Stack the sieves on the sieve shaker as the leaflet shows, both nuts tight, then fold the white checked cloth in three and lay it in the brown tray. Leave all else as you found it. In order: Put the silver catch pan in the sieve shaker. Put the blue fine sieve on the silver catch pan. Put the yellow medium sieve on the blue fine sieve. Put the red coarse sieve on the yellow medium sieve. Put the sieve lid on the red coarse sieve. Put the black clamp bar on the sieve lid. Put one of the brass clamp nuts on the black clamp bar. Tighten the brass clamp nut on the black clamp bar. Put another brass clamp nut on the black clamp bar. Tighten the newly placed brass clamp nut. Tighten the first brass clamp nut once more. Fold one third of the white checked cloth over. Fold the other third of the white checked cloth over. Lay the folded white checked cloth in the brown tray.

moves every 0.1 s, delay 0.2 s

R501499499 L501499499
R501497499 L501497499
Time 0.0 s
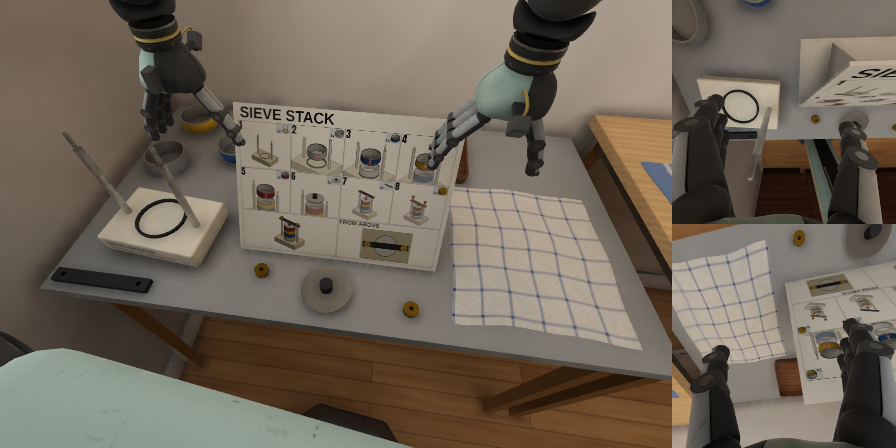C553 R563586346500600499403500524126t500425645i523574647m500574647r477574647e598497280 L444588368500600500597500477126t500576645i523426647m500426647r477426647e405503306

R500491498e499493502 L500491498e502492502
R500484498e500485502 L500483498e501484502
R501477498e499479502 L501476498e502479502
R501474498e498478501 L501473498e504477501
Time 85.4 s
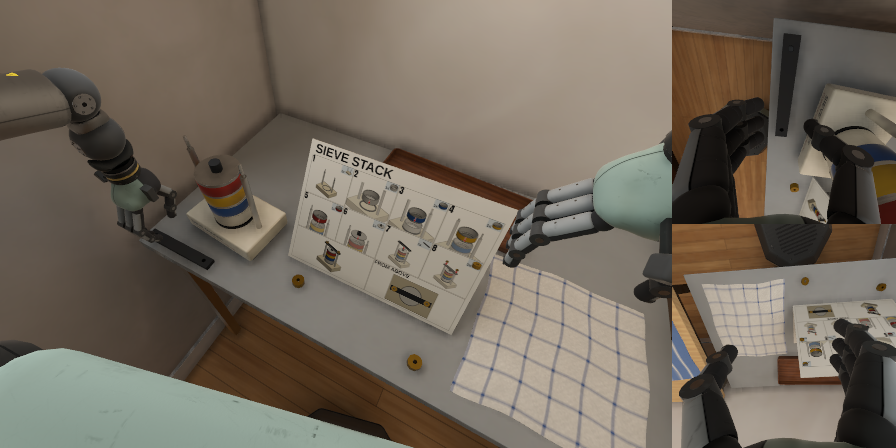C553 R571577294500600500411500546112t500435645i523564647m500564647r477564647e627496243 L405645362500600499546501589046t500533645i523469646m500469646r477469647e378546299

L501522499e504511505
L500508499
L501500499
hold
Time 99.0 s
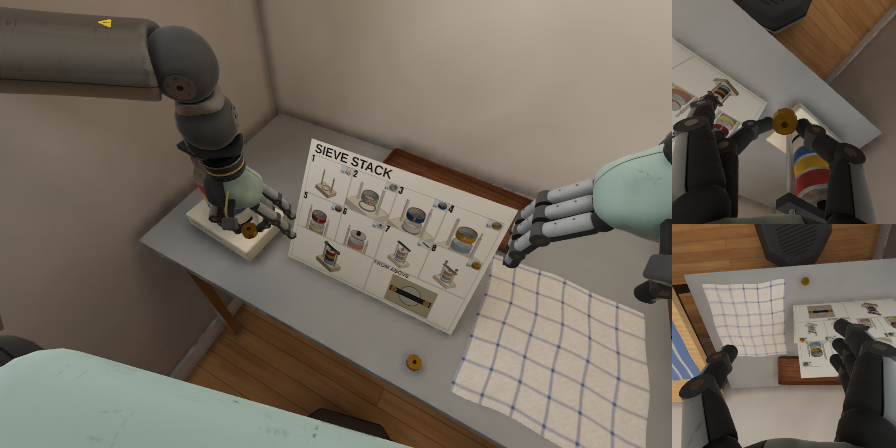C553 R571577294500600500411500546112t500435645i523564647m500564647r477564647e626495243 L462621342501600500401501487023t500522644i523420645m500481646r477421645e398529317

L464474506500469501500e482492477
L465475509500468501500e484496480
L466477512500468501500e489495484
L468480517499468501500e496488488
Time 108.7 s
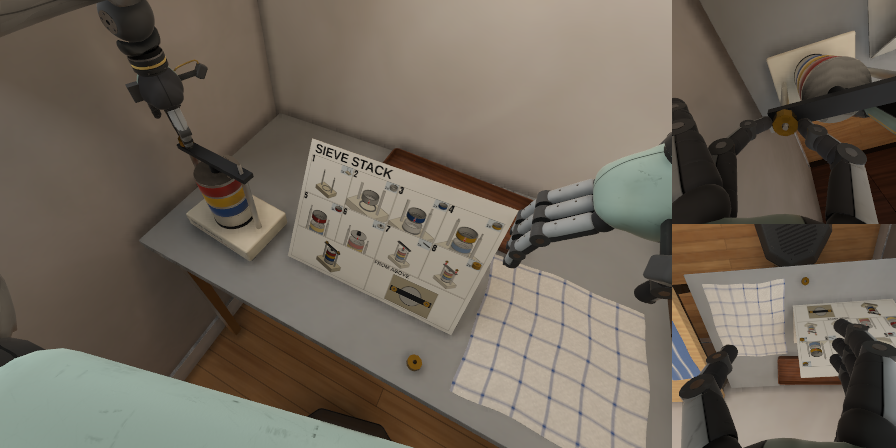C553 R571577294500600500411500546112t500435645i523564647m500564647r477564647e626495242 L422610394500600500559500419027t500524645i523398629m500479646r477400632e407529323

L501499499501524500500t500485495i500508506m500521492r500505504
L501499499501545500500i500507505r500505503e504493500
L501499499500556500500t500484494i500506505m500521492r500503502
L502499498500557500500i500507504r500502501
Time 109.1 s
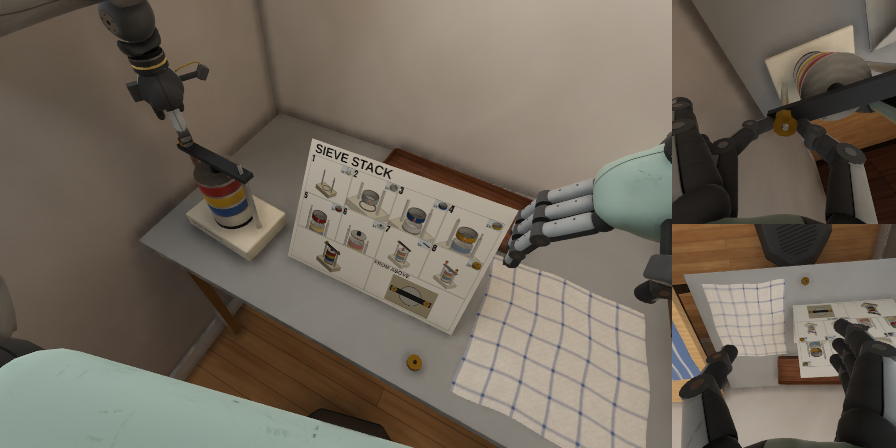C553 R571577294500600500411500546112t500435645i523564647m500564647r477564647e626495242 L422610394500600500553500415024t500523645i523401632m500482645r477405636e407529323

L502499498500557500500i500507504
L502499498500558500500i500507504r500498499e506490499
L502499498500556500500i500507504
L502499498500557500500i500507504
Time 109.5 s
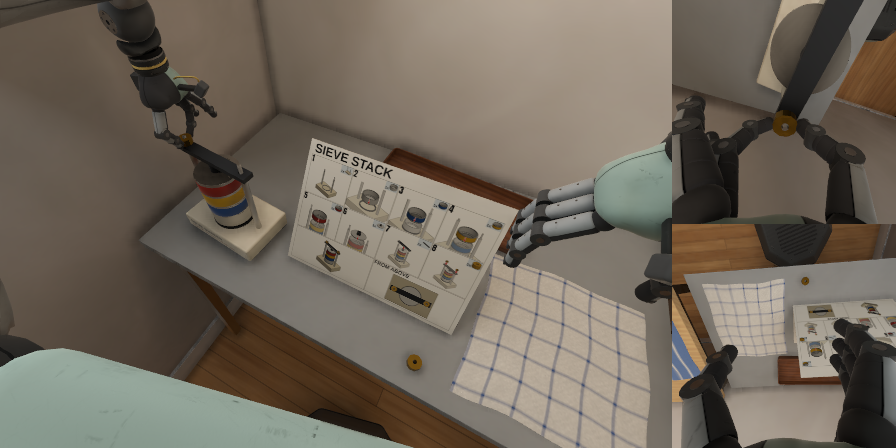C553 R571577294500600500411500546112t500435645i523564647m500564647r477564647e626495242 L423610394500600500464500407023t500522644i523412639m500482646r477414642e408526322

L501499498500558500500i500507503
L501499498501558500500e501500501
L501499498501557500500
L501499498500557500500e502502502
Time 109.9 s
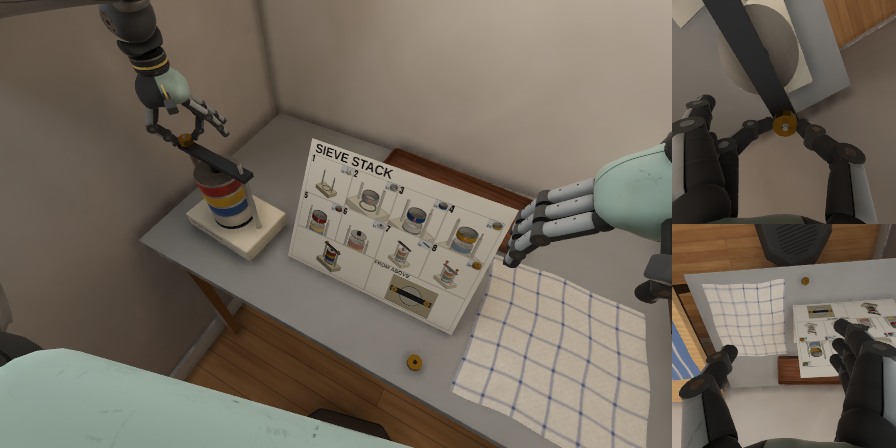C553 R571577294500600500411500546112t500435645i523564647m500564647r477564647e626495242 L423610394500600500406500467023t500522644i523419644m500482646r477412640e410522321

L501499498500557500500
L501499498500556500500e502501501
L501498498500557500500
L500499498500557500500e502501501
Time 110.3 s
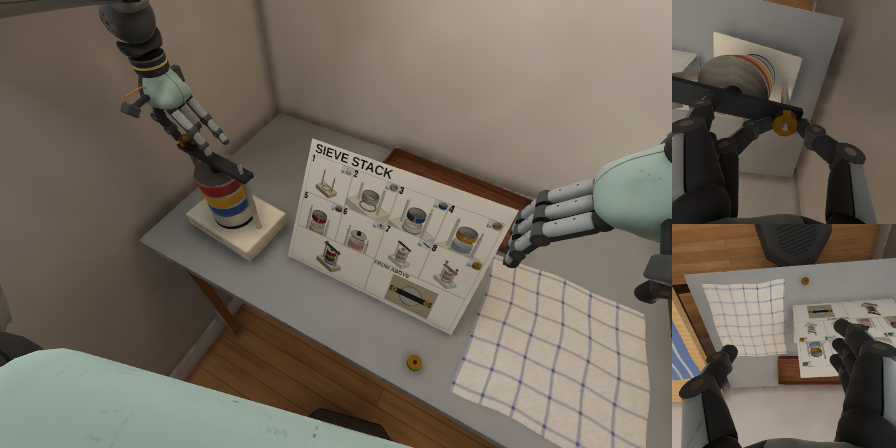C553 R571577294500600500411500546112t500435645i523564647m500564647r477564647e626495242 L423610394500600500413500549023t500522644i523422644m500482646r477411640e409522321

L500499498501557500500e500502501
L500499498501557500500e500502501
L500499498501556500500e502502503
L500499498500557500500e502503502
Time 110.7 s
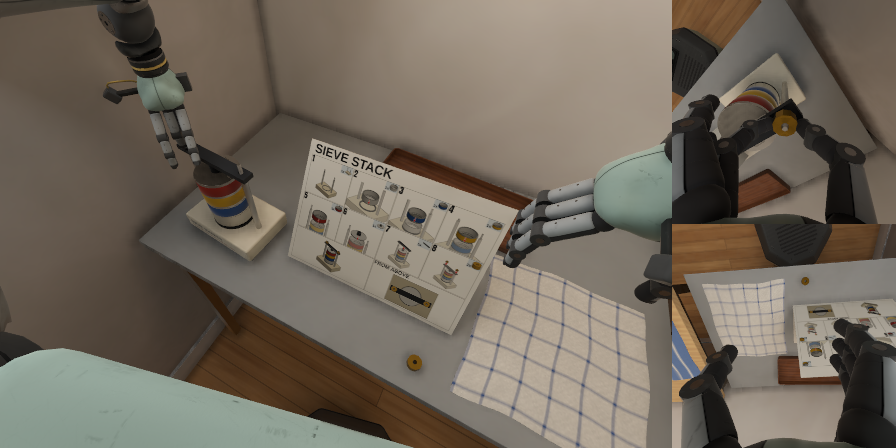C553 R571577294500600500411500546112t500435645i523564647m500564647r477564647e626495242 L423610393500600500481500598023t500522644i523422644m500482646r477411640e409522321

L500499499500557500500
L500499499501556500500e503501503
L500498499501557500500
L500499499501557500500t500488496i500501501m500516494e502502502
